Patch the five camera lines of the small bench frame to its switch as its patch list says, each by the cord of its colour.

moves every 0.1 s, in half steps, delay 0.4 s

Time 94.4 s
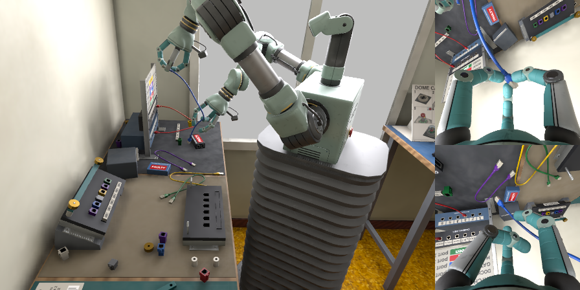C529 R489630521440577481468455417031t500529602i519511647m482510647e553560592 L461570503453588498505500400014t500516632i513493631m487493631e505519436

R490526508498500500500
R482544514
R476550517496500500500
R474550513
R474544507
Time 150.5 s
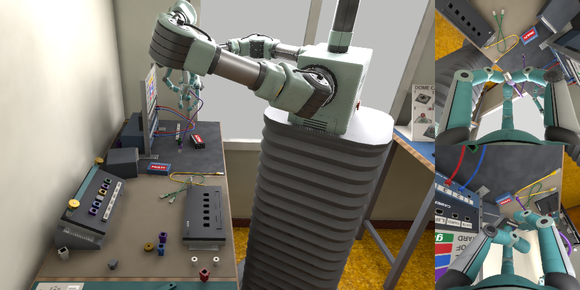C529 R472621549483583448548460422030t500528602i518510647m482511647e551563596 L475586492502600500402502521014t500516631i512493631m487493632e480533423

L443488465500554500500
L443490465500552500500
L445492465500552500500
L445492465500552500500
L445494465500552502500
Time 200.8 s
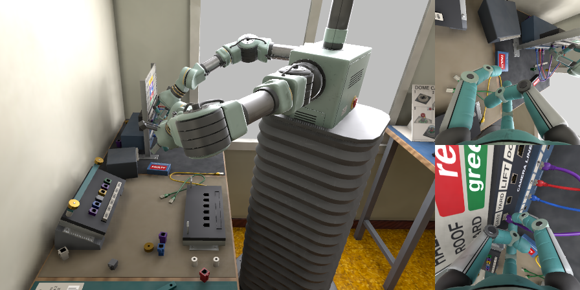C529 R439634546436577499574562473023t500528602i512510648m495515647e537561572 L457630480459571558460429558031t500471602i518490646m482489647e499566382

R508498500
hold
hold
Ri508505500m493504500
Ri507504500
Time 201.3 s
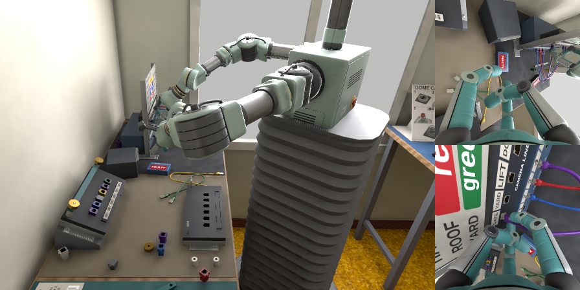C529 R440635546435576499574562473019t500528603i512507648m495510647e537561574 L457630480459571558459429558031t500471602i518490646m482489647e499566382

Rt500500497i507504499m493505499
Ri505503500m492504500
Ri502501500m494500501
Ri500500499m496497501
Rm498496500
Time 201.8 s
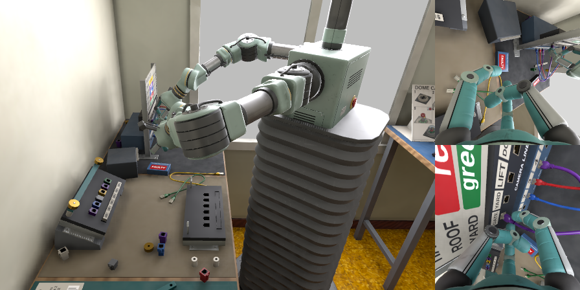C529 R440635545435576499573562472026t500528603i516509648m490513646e537561574 L457630480459571558459429558031t500471602i518490646m482489647e499566381

Rt500500501m499497500
hold
Rt500500502
Rt500500502
hold
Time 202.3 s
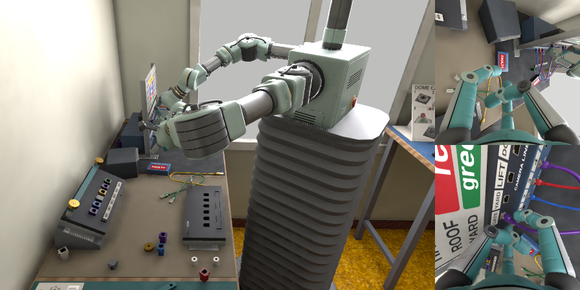C529 R440635545435576499573562472030t500528600i518510647m483512647e537561574 L457630480459571558459429558031t500471602i518490646m482489647e499566382

hold
R512488500t500477521i513508491m487507490 L504494510498494494500
R522478501t500451530i509506486m490505486 L506492520494486486500
R534462501i508505488 L509488532491476478500
R544452503i499499494m501499494 L511484542487470472500
R552444503t500486502i493496498m507496498 L511482548487466468500
R560440505500502498500t500493501i495497499m505497499 L511482550487464466500
R568444508500506492500t500497501i495497500m505497500 L511482548489464466500
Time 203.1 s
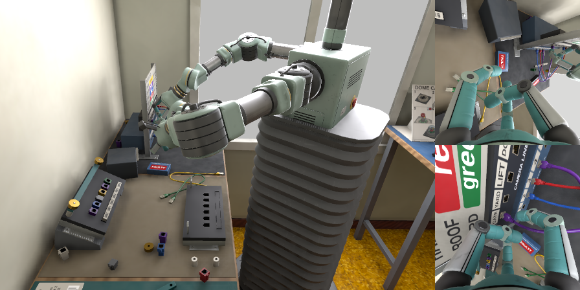C529 R441634545435576499573562472026t500507622i524514639m476514639e538560575 L457630481459572556456431557031t500471602i518490646m482489647e497566383

R576450512500510486500t500501500i497498500m503498500 L511482548489464466500
R583464520500516480500t500503500i499500500m501500500 L511482546491464464500
R585478526499520474500t500505498i498499498m502499498 L511482548493464464500
R585490534497522470500t500502500i499499500m501500500 L511482548495462464500
R583494534497524468500t500501499i496498498m504498498 L511482548497462464500
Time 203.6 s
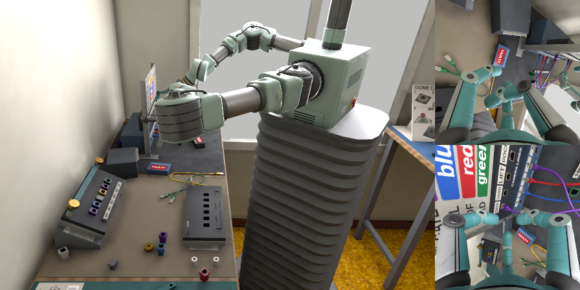C529 R450624546436577499574562472032t500475633i521512633m479512633e542549582 L459628489465584542432446550031t500471602i518490646m482489647e485564395

R583496536495524468500t500503499i493496497m507496497 L511482548499462464500e470470565
R583496536495524468500t500500501i500500501m500500501 L511482548501464464500
R583496536493524470500 L509484546503464464500
R583494534493524470500m496502502e520474516 L509482546505464464500
R583494536491526470500e520474518 L509482546507462464500
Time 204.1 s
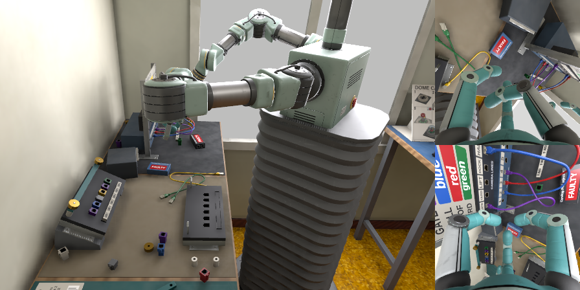C529 R466620551449586506578549462025t500479632i518510632m482510632e547537585 L460625497477592531411467532031t500471602i518490646m482489647e476560410

R583496534491524470500 L511484546509462464500
R583498536489524470500 L511486544511462464500
R581498536489524470500 L511486544513464466500
R581496536487524470500 L509484546515464466500
R579496536487524472500 L509484546515464468500
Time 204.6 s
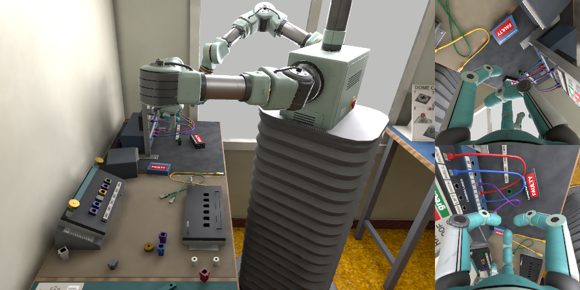C529 R481620558468594509579531447024t500479633i517510633m482510633e552531588 L462622506493595529401490509031t500471602i518490646m482489647e472555420

R573496532487522474500 L511486544517464468500
R563498529489518478500 L511486544519464470500
R551498521492514482500 L511486542521464469500
R536498515494510488500 L511486542521464471500
R524498507496506492500 L509488534517468476500
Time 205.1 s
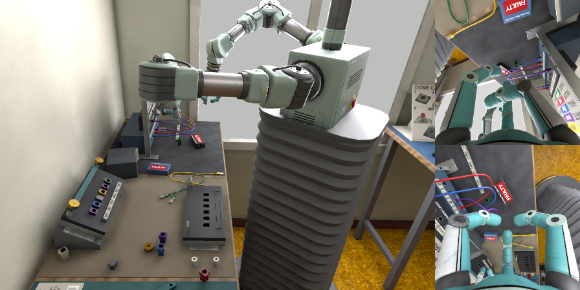C529 R497620565488599505573512433025t500479633i518510633m482510633e558528594 L464620515507593537402514484031t500471602i518490646m482489647e470555424

L509488528516476482500
L506492518510484488500
R504498502
hold
hold
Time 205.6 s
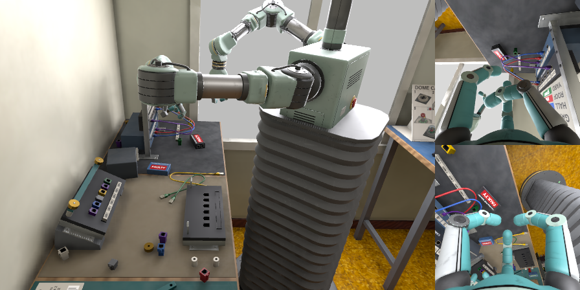C529 R506620569500600500567500426025t500479633i518510633m482510633e562528599 L465618524514585551413535465031t500471602i518490646m482489647e470558425

hold
hold
hold
B500500503
B500500510
B499500522
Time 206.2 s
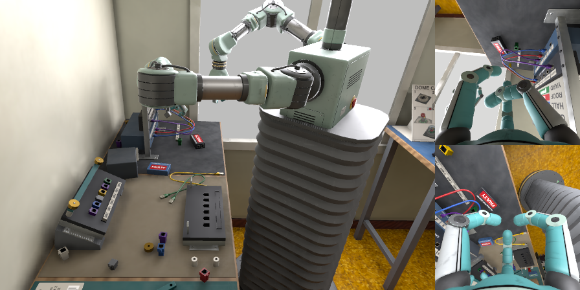C529 R507620570501600499567499426025t500479633i518510633m482510633e562529599 L466617526515582556418542461031t500471602i518490646m482489647e470559424

B499500534
B498500546
B498500556
B498501565
B498501572
B498501578
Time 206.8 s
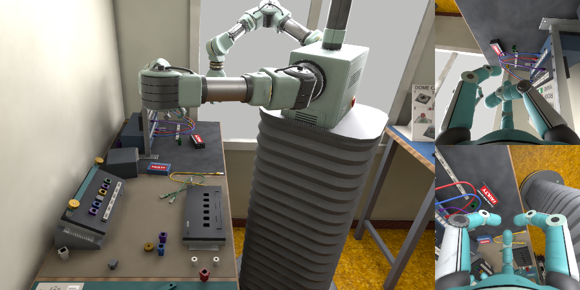C529 R503620565501600499571499429025t500479633i518510633m482510633e557529597 L464617519512582556420542457031t500471603i518490646m482489647e474559418

B497500583
B497500586
B497500587
B497500585
B497500582
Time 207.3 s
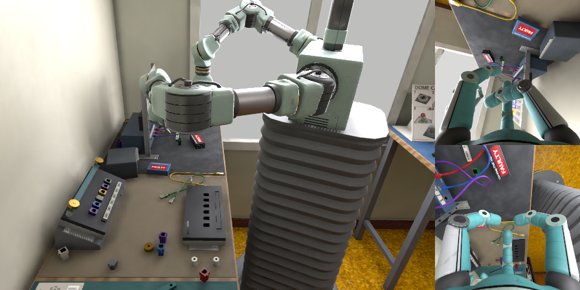C529 R489620541501600500585499447025t500479633i518510633m482510633e535529584 L462617487499582558432542440031t500471602i518490646m482489647e494559391

B498501578
B498501572
B498500564
B498500554
B499500544
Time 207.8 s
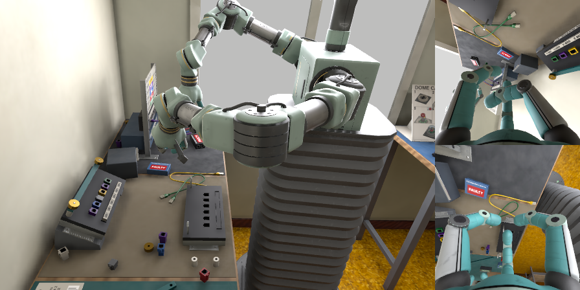C529 R480620506501600500597499474025t500479633i518510633m482510633e511529561 L469617447482582555452542423031t500471602i518490646m482489647e528559364

B499500532
B499500520
hold
hold
hold
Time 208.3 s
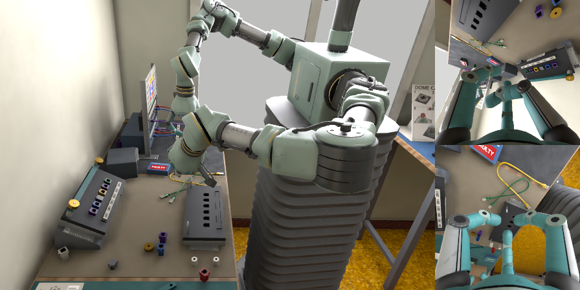C529 R480620480501600500600499495025t500479633i518510633m482510633e498529540 L482617420471582550470542414031t500471602i518490646m482489647e557559352

hold
hold
R502500500
R498510492
R490524480
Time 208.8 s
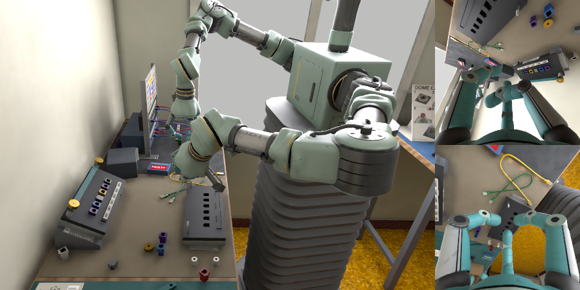C529 R480620476501600500600499499025t500479633i518510633m482510633e497529537 L484617416469582549473542413031t500471602i518490646m482489647e562559350

R481548464
R473570451500502502500
R471592441
R468606437
R475614447498502502500
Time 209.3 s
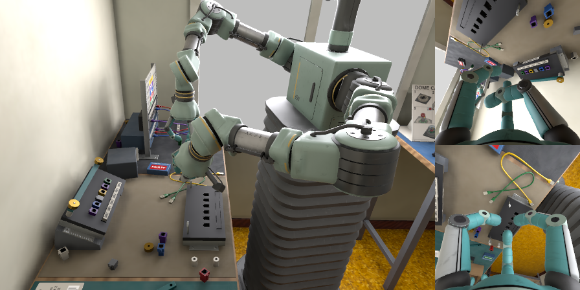C529 R480622474501600500600499499025t500479633i518510633m482510633e496530535 L485617416469582549473542413031t500471602i518490646m482489647e562559350

R481614460e489618452
R490608480
R496598492
R500580500
R502560502
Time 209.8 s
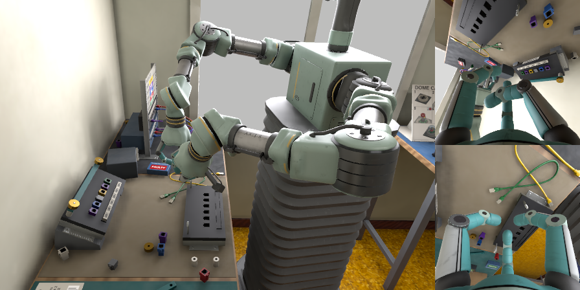C529 R474641463501600500600499498025t500479633i518510633m482510633e493546523 L484617416469582549473542413031t500471602i518490646m482489647e562559350

R502536502
R502518502
hold
hold
hold
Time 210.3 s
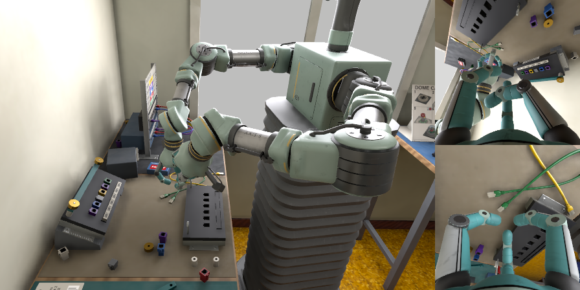C529 R472658461500600500600500497025t500479633i518510633m482510633e492562519 L484617416469582549473542413031t500471602i518490646m482489647e562559350

hold
R502510502500502500500t500497500i503502500m497502500
R502524500500504500500
R500542500500508500500
R500550498500508500500
R498548500500508500500
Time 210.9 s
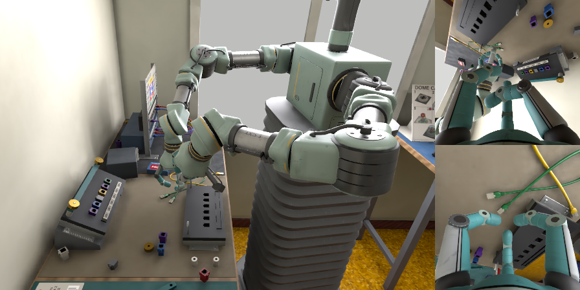C529 R472660461500600500600500497025t500479633i518510633m482510633e492564519 L484617416469582549473542413031t500471602i518490646m482489647e562559350

R500540500500508500500
R500526500
hold
hold
hold
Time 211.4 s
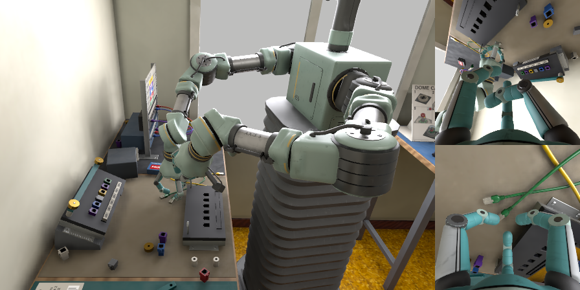C529 R472668460500600500600500493031t500476633i521512633m479512633e493571517 L484617416469582549473542413031t500471602i518490646m482489647e562559350

hold
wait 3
R502496502
hold
hold
R502504502
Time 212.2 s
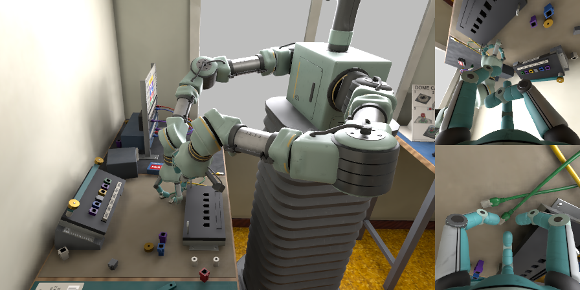C529 R472671460500600500600500491031t500476633i521512633m479512633e494574516 L484617416469582549473542413031t500471602i518490646m482489647e562559350

R502514504500498500500
R502522504
R502524504500496502500
hold
hold
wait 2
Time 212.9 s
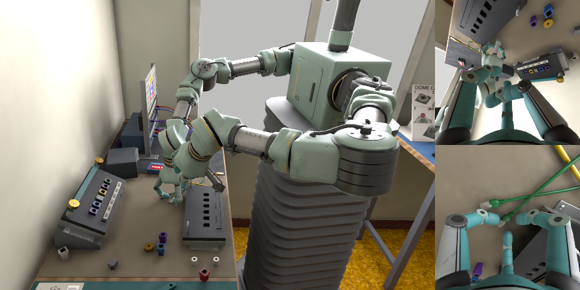C529 R472673460500600500600500491031t500476633i521512633m479512633e494575515 L484617416469582549473542413031t500471602i518490646m482489647e562559350

hold
R502502502t500506500i496498500m504498500
R502506502i495497500
Rt500506500m504497500
Rt500504500i495497500m504497500
Rt500498500m504497500
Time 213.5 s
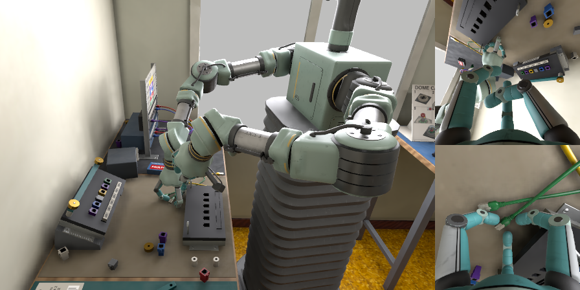C529 R472675460499600500600501493032t500476633i521512633m479512633e494577515 L484617416469582549473542413031t500471602i518490646m482489647e562559350

Ri496497500m504498500
Ri496497500m504498500
Ri496497500m504498500
Ri496497500m504498500
Ri496497500m504498500
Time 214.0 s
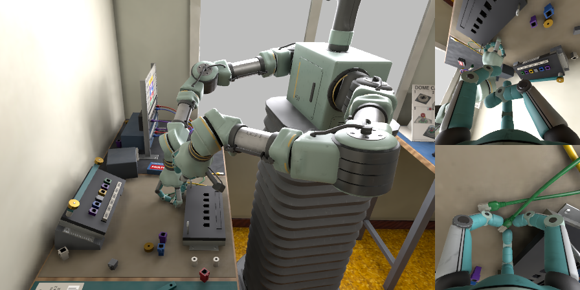C529 R471675460499600500600501493018t500483633i515509633m485509633e494578515 L485617416469582549473542413031t500471602i518490646m482489647e562559350

R502500504i496497500m504498500
R502494504i501500500m504498500
R502484504i501500500m504498500
R498470504t500503499i498498499m501499499
R494454508t500506497i492496495m504497496
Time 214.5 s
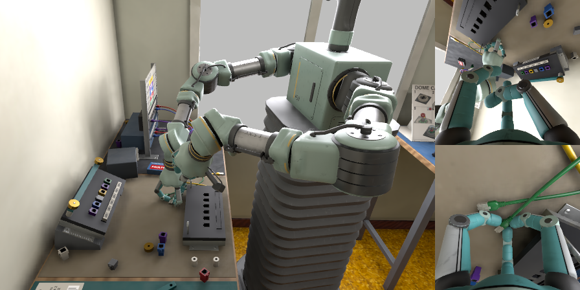C529 R472676460499600500600501492012t500480632i510506632m490506632e494578515 L484617416469582549473542413031t500471602i518490646m482489647e562559350

R488442520t500509495i489494492m507495493
R487436534500498500500i490494492m508494492
R485432546500496500500i492494494m508494493
R485432552t500506497i494495495m506495494
R485432556500496498500t500505498i496495497m505496496e489450552
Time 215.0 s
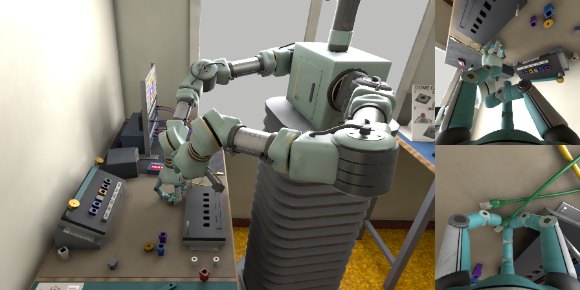C529 R471673460499600500600501492010t500480633i509505633m493505633e494575516 L484617416469582549473542413031t500471602i518490646m482489647e562559350

R483436558500496498500e491454548
R483444562500496498500
R484452564500494500500
R484464568
R484476572500494500500
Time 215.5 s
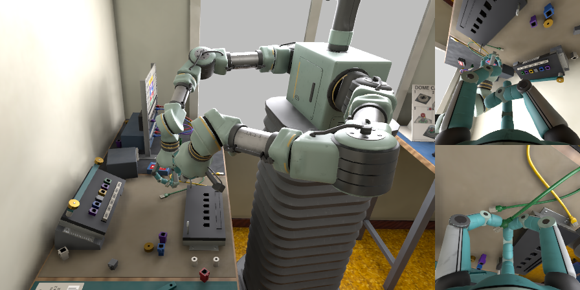C529 R468660468499600500600501494008t500481632i507505632m493505632e491566525 L484617416469582549473542413031t500471602i518490646m482489647e562559350

R482484574
R482490574500494500500
R484492574
R486494574e503500552
R492492574500504500500e505494552
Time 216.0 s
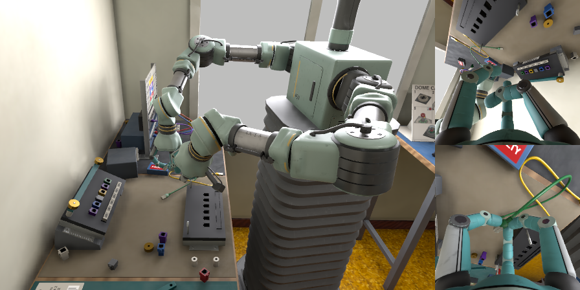C529 R464652480500600500600500497008t500481632i508505632m493505632e490559537 L484617416469582549473542413031t500471602i518490646m482489647e562558350

R502494572500514500500
R514494568500528500500m504495496
R525492561500538500500e509490552
R535490557500546500500e511494556
R543482551500548500500e513488556
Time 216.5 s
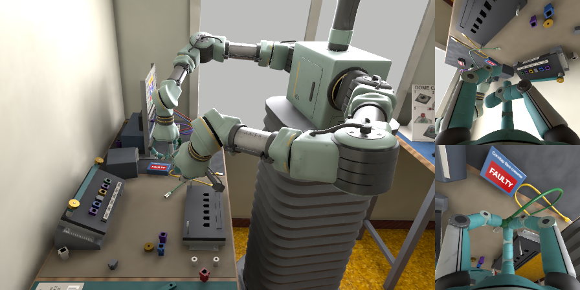C529 R461651493500600500600500500008t500481632i508505632m493505632e490558549 L484617416469582549473542413031t500471602i518490646m482489647e562559350

R549468543500542500500
R555452537500534500500
R559436531502524498500
R559426527502516498500e521450540
R557420523502510498500e523458543
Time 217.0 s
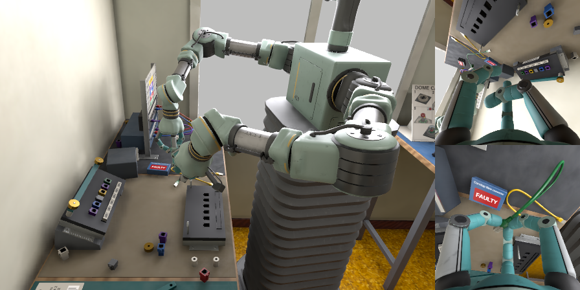C529 R465650505500600500597500476008t500481632i508505632m493505632e493555560 L484617416469582549473542413031t500471602i518490646m482489647e562559350

R557418521500508500500
R555418521500506500500
R553420521500506500500
R546430517
R536444513500504498500
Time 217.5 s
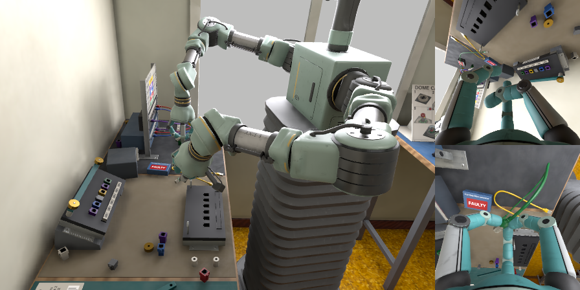C529 R475639511500600500592500460008t500481632i508505632m493505632e497546569 L484617416469582549473542413031t500471602i518490646m482489647e562559350

R524464509
hold
R506492504t500506497i496494496
hold
hold
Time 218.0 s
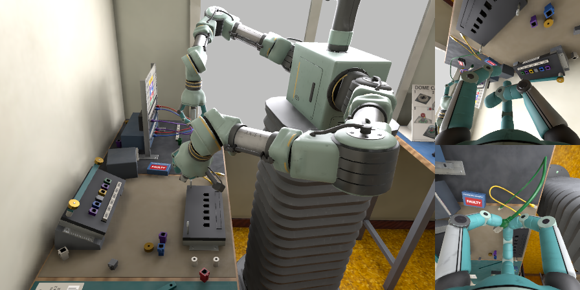C529 R484624514500600500590500457008t500481632i508505632m493505632e502537576 L484617416469582549473542413031t500471602i518490646m482489647e562559350

hold
hold
R504498500
hold
hold
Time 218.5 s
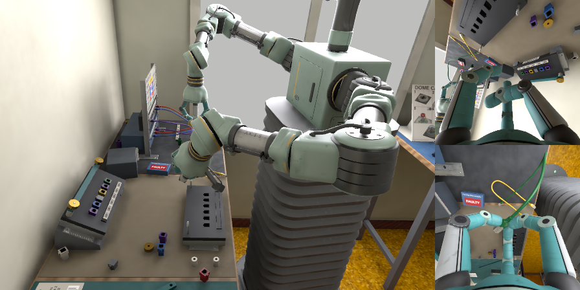C529 R485622515501600500590500456008t500481632i508505632m493505632e503535577 L484617416469582549473542413031t500471602i518490646m482489647e562559350

hold
R498488500
R494476498
R490464498500500502500
R488456496
R486452496
R484450496t500507496m503494496
R484450496
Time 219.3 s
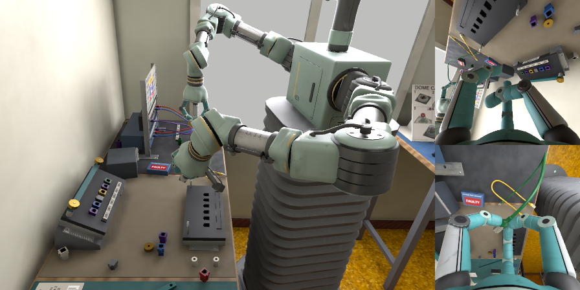C529 R485621515501600500590500456008t500481632i508505632m493505632e503535577 L484617416469582549473542413031t500471602i518490646m482489647e562559350

R484450496
R484450496
R484450496
R484450496
R486450496
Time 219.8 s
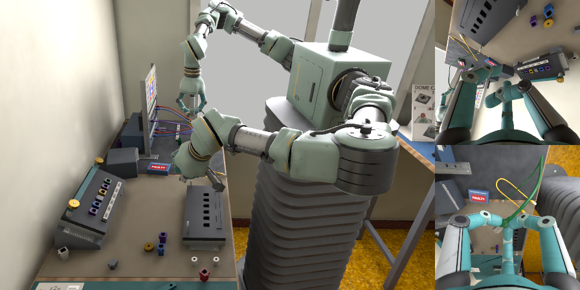C529 R482613514500600500590500456008t500481632i508505632m493505632e505530576 L484617416469582549473542413031t500471602i518490646m482489647e562559350

R484450496
R484450496
R484450496e506476482
R484450496e506474482
R486450496
